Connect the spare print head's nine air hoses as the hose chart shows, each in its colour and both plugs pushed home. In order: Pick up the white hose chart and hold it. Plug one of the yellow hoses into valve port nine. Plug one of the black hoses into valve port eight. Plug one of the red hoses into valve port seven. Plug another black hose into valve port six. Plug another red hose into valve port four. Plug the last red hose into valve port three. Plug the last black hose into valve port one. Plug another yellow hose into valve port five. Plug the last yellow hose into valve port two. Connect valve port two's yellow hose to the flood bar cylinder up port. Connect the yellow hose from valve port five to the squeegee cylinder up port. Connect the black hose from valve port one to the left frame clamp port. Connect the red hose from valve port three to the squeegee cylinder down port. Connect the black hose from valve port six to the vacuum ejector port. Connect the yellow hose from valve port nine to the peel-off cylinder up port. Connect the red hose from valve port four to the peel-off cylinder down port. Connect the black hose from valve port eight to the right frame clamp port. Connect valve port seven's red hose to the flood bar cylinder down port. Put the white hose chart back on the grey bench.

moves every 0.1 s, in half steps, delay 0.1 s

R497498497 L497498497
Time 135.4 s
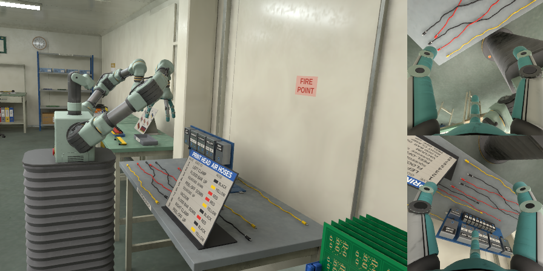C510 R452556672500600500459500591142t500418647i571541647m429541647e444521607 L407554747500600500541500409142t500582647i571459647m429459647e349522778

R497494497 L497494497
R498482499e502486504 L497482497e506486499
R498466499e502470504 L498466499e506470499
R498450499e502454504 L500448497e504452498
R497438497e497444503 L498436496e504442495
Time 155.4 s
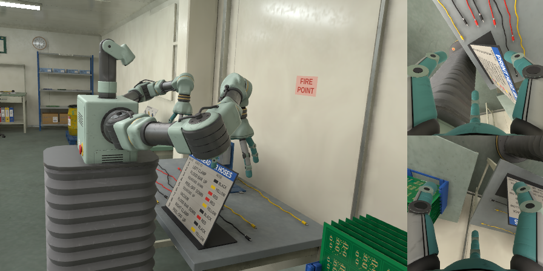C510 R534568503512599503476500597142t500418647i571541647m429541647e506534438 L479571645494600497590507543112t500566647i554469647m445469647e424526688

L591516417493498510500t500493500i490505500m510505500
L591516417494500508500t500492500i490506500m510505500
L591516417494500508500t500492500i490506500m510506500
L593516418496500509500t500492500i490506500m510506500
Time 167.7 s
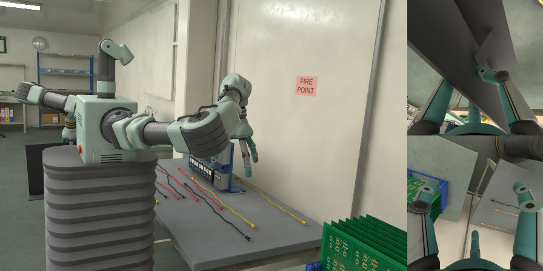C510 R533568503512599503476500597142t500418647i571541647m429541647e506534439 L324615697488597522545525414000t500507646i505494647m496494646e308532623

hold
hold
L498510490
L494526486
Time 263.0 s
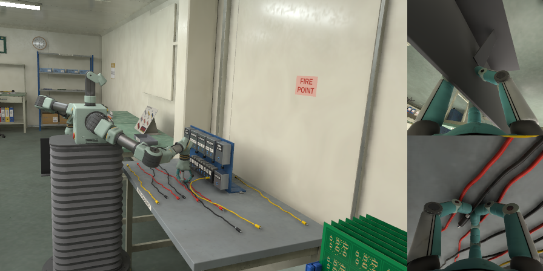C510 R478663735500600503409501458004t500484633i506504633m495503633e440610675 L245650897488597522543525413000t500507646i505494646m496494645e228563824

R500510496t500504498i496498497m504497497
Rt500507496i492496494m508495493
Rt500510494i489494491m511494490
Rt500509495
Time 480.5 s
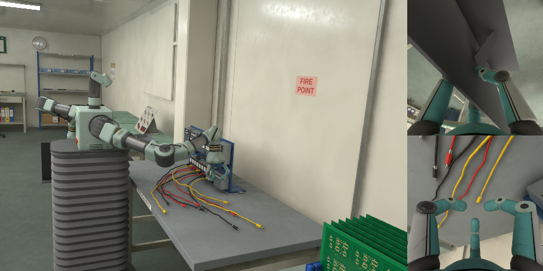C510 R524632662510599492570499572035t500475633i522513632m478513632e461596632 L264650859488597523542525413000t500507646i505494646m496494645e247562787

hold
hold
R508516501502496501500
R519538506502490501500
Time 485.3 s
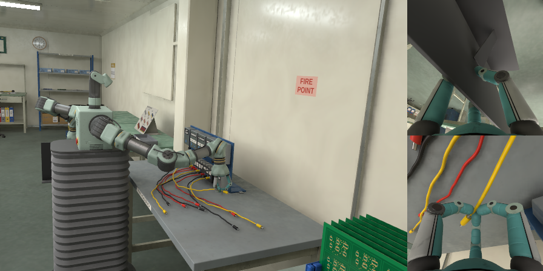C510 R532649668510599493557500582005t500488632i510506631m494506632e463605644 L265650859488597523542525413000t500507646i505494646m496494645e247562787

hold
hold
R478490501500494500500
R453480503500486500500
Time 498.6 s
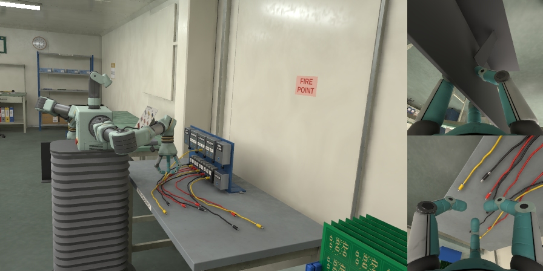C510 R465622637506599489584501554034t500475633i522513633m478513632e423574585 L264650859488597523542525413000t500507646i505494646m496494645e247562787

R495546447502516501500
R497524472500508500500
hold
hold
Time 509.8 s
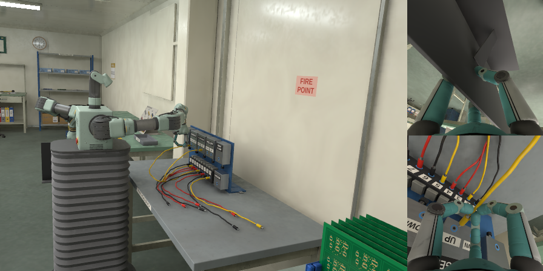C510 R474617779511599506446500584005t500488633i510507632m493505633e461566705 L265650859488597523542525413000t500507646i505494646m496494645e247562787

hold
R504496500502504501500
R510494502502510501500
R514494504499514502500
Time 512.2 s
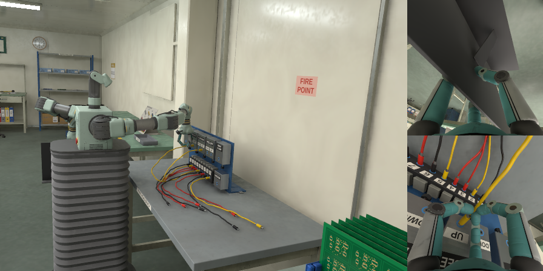C510 R480617783510599506453500588004t500489633i509507632m494505633e458567711 L264650859488597523542525413000t500507646i505494646m496494645e247562787

R505498493512500473500t500519485i479487480
R507498494515502467500
R507498494517502466500
R507500494518500464500
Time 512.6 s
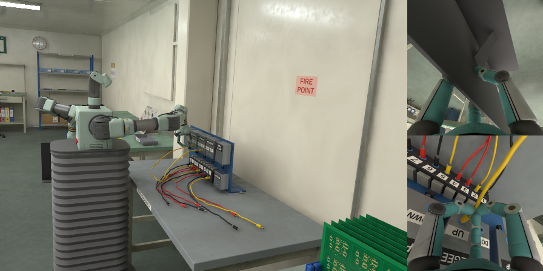C510 R480617783525596512453501588002t500490632i509505631m495505632e460567706 L264650859488597523542525413000t500507646i505494646m496494645e247562787

R509500495515500472500
R512498499508500482500
R513496499
R515496500
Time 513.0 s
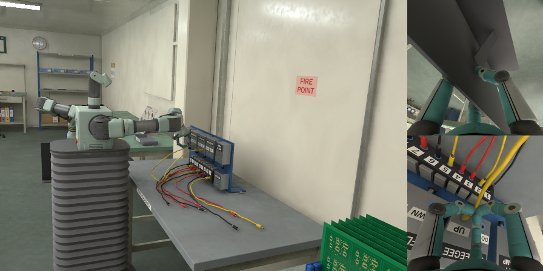C510 R481617783539590519453501588002t500490632i509505631m496506632e463568701 L264650859488597523542525413000t500507646i505494646m496494645e247562787

R518496499
R520496500
R522498499
R524498500
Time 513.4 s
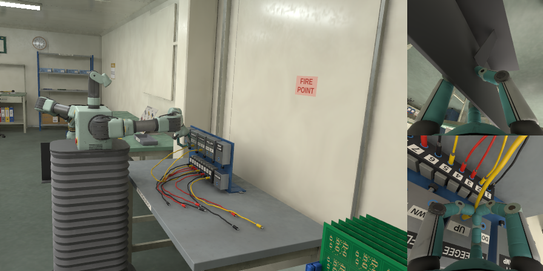C510 R481617783539590519453502588002t500490632i509505631m496506632e463568701 L264650859488597523542525413000t500507646i505494646m496494645e247562787

R524498500
hold
hold
hold
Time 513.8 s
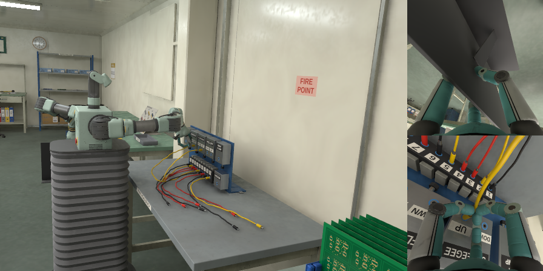C510 R483617783539590519453502588002t500490632i509505630m496506632e462569702 L264650859488597523542525413000t500507646i505494646m496494645e247562787

hold
R510498498t500515488i482490484m518486480
R503498497t500506494i492495492m507493490
R503498497t500494499i504502500m492501498
Rt500490501i508505502m487504500
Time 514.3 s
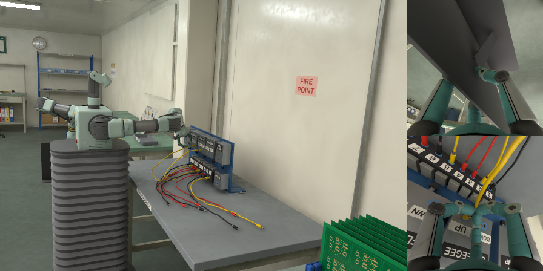C510 R482617783539590519453502588004t500488631i510505629m496506630e463568701 L264650859488597523542525413000t500507646i505494646m496494645e247562787

Rt500490502i509506504m484505503
Rt500494502i508505503
Rt500499500i504502501m495501501
Ri501500500m499500500
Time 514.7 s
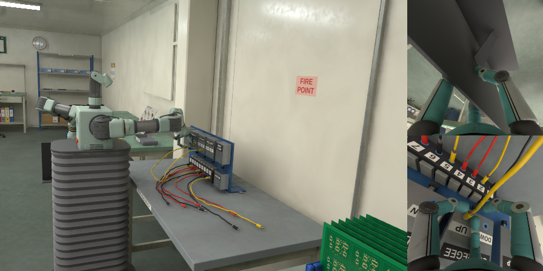C510 R483617784540590519454502589026t500479633i518511633m482510633e463568701 L265650860488597522542525413000t500507646i505494646m496494645e247562787

Rt500501500i499499500
Rm501500500
R493488495
R486470492
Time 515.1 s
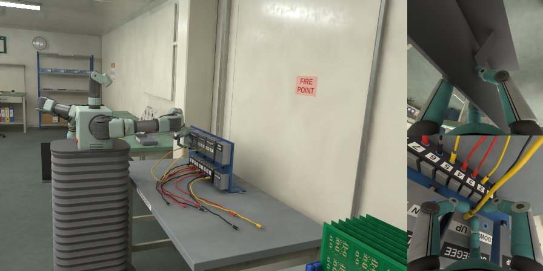C510 R483617783540590519454502589025t500480633i518510633m482510632e463568701 L264650859488597523542525413000t500507646i505494646m496494645e247562787

R472450483499500502500t500495500i504502500m496502500
R459438475498500505500
R439432464496500514500
R424428453494504519500
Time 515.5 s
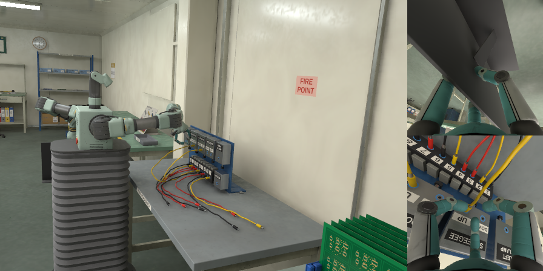C510 R478609781538591518453502588032t500476633i521512633m479512633e462563700 L265650859488597523542525413000t500507646i505494646m496494645e247562787

R424432434493512521500
R435444410493522521500
R457462389495534517500
R477480378496540514500
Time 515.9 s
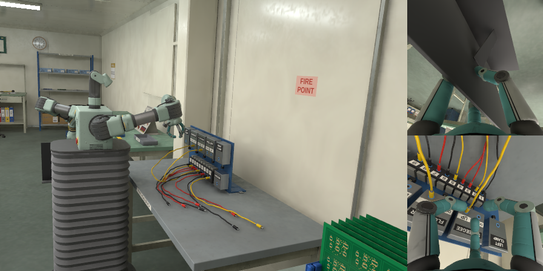C510 R465598767528595512463500593034t500475633i522512633m478512633e462547691 L264650860488597522542525413000t500507646i505494646m496494645e247562787

R491492376498544510500e504460417
R500498377497546507500e502466416
R501498378498546505500e500472415
R501498380498546505500
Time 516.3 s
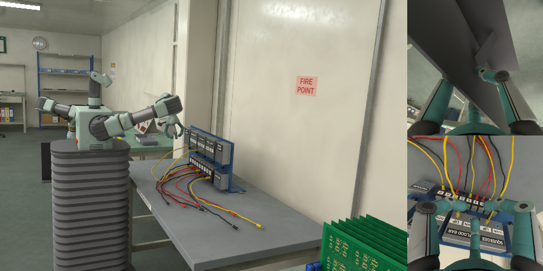C510 R464598749526597504485499599034t500475633i522512633m478512633e463541679 L265650859488597523542525413000t500507646i505494646m496494645e247562787

R501498380499546506500
R501498380499546506500
R501498380499546506500
R501498380500546504500
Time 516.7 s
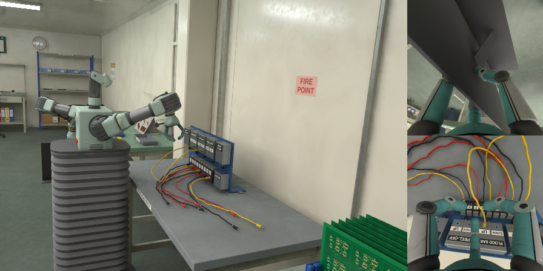C510 R464598726523597497516499599034t500475633i522512633m478512633e461536658 L265650859488597523542525413000t500507646i505494646m496494645e247562787

R499500379502546505500
R501502380502546505500
R501508380502546505500
R501516380500546504500
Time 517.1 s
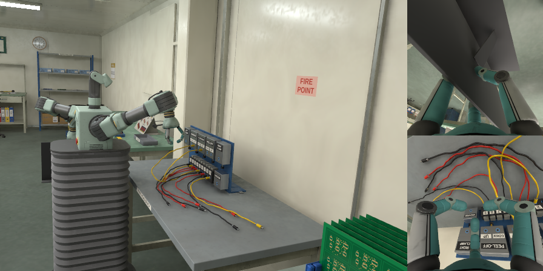C510 R464598706518598493543499590034t500475633i522512633m478512633e457535640 L265650859488597523542525413000t500507646i505494646m496494645e247563787

R501528380502546505500e472530400
R501538380502546505500e471542397
R500552382502546505500e469554397
R500562382503544503500
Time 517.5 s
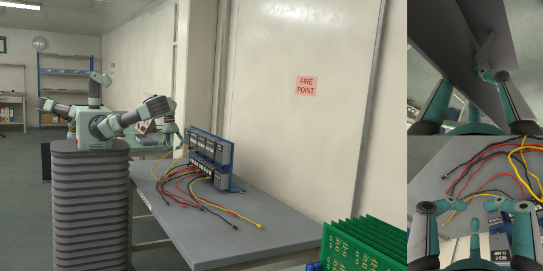C510 R464603688514599490563499578034t500475633i522512633m478512633e453539626 L265650859488597523542525413000t500507646i505494646m496494645e247563787

R500574386503542503500
R500582391503540503500
R500586397503538503500
R500588402501538503500
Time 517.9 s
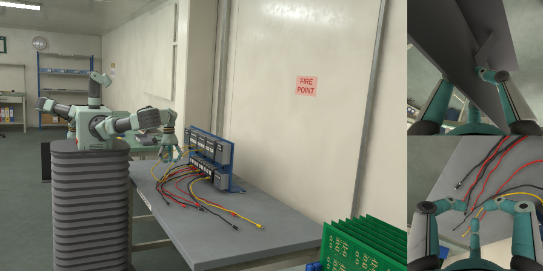C510 R464616669509599489580500559034t500475633i522512633m478512633e446551609 L265650859488597523542525413000t500507646i505494646m496494645e247563787

R500578410502534501500
R500564426502528501500
R499544447502518501500
R500524471
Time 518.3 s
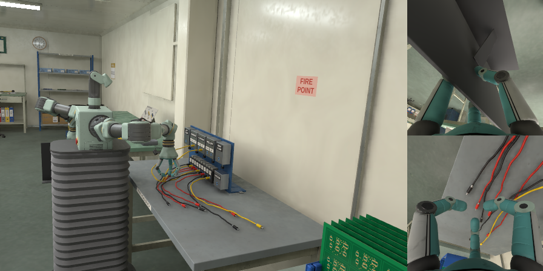C510 R464629655505599489590500543034t500475633i522512633m478512633e438563597 L265650859488597523542525413000t500507646i505494646m496494645e247563787

R499508487500504500500
hold
hold
hold
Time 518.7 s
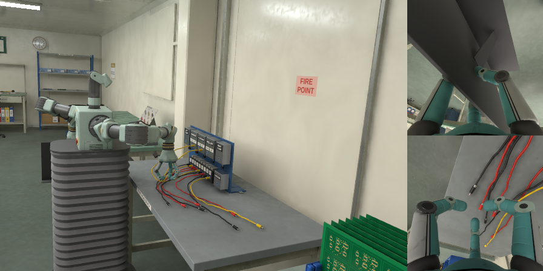C510 R464631653505599489592500540034t500475633i522512633m478512633e435566594 L264650859488597523542525413000t500507646i505494646m496494645e247563787

hold
R501500498
hold
R501502498
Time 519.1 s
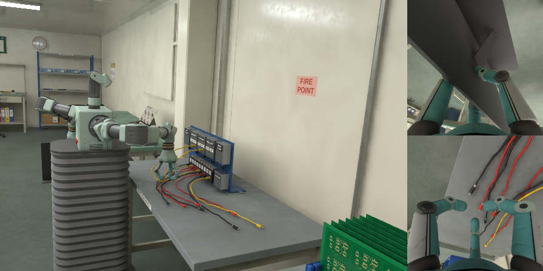C510 R464631653505599489592500540034t500475633i522512633m478512633e435566594 L264650859488597523542525413000t500507646i505494646m496494645e247563787

hold
hold
hold
R501518498
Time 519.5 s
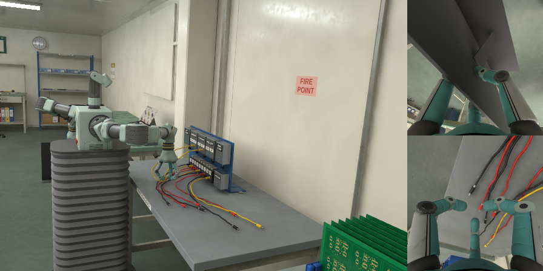C510 R464632653505599489592500540034t500475633i522512633m478512633e436566594 L264650859488597523542525413000t500507646i505494646m496494645e247563787

R502540501
R501572503
R503594503
R503606503
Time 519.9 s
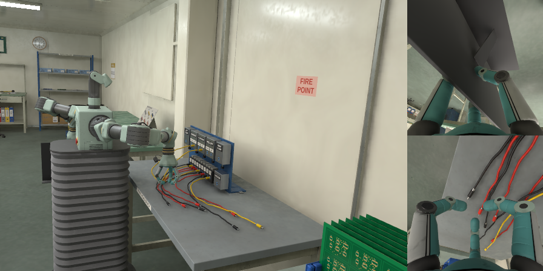C510 R465642654505599488592500540034t500475633i522512633m478512633e438568596 L264650859488597523542525413000t500507646i505494646m496494645e247563787

R501608503
R500592500
R499574497
R499554497
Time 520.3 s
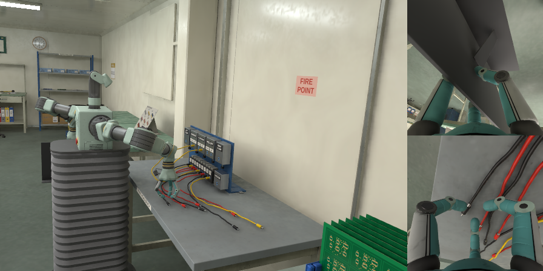C510 R465659654505599488592500540034t500475633i522512633m478512633e442573599 L265650859488597523542525413000t500507646i505494646m496494645e247563787

R499540497
R499524497
Ri501501501
Rt500505500i498499502m504498500
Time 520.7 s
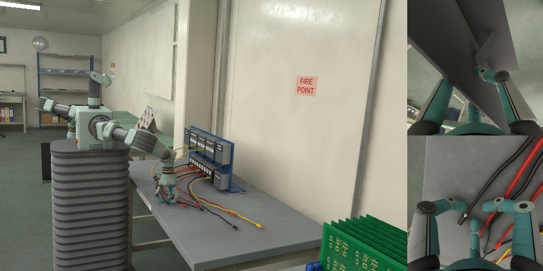C510 R465663655505599489591499540032t500476632i520511630m478512633e443575600 L264650860488597522542525413000t500507646i505494646m496494645e247563787

hold
Rm504498500
Rt500502501i499499503m504498500
Rt500502501i499499503m504498500
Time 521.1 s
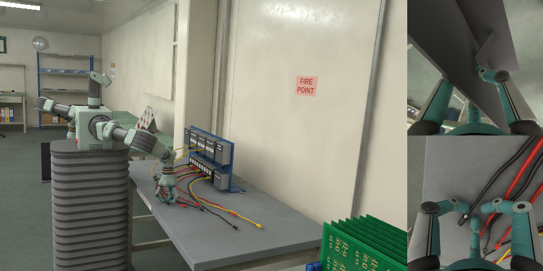C510 R465663655505599490591499540024t500480631i517510630m482510633e443575600 L264650859488597523542525413000t500507646i505494646m496494645e247563787

Rt500502501i499499503m504498500
Rt500503501i499499503m504497500
Ri499499503m504497500
Rt500503501i498499503m504498500
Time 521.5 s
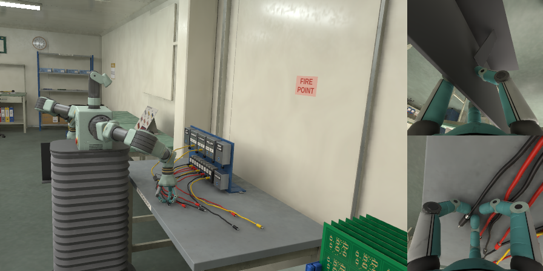C510 R465663655505599490591499540015t500484631i514508630m487507633e443575600 L264650859488597523542525413000t500507646i505494646m496494645e247563787

Rt500503501m504498500
Rt500503501i498499502m504498500
Rt500503501i498499502m504498500
Rt500503501m504497500
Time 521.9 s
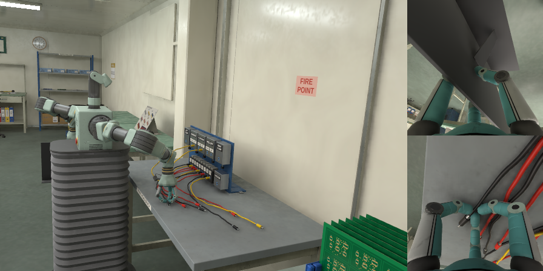C510 R465663655505599489591499540009t500487632i512507631m490506633e443575600 L264650859488597523542525413000t500507646i505494646m496494645e247563787

Rt500501501i498498502m504497500
Rt500499501i500500502m503498500
Rt500503499i497498499m505497497
Rt500506496i493496496m509495493
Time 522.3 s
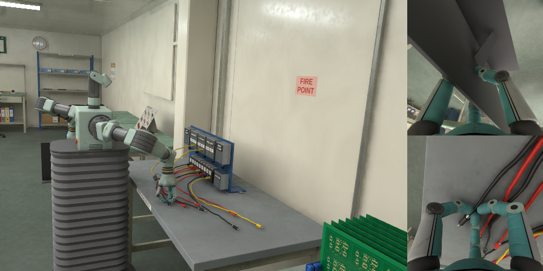C510 R465663655506599489591499540008t500487633i511506632m491505633e443575600 L264650859488597523542525413000t500507646i505494646m496494645e247563787

Rt500509495i490495494m512493491
Ri491495494
hold
R501502494
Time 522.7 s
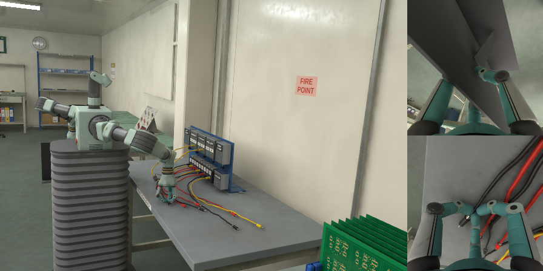C510 R465663655505599489592499540005t500488631i510506630m493505632e443575600 L264650859488597523542525413000t500507646i505494646m496494645e247563787

R501494494i492495495
R500484496t500507496
R499474497
R497464501t500505497i494496497m507495494
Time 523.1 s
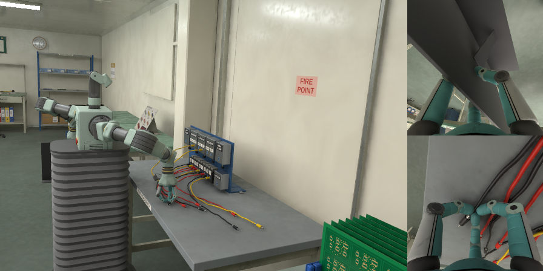C510 R465662654505599489592500540005t500488632i510506631m493505632e442575600 L265650859488597523542525413000t500507646i505494646m496494645e247563787

R497456503t500503499i497498499m504497497
R496448505
R496440509t500504498
R496448509m505496496
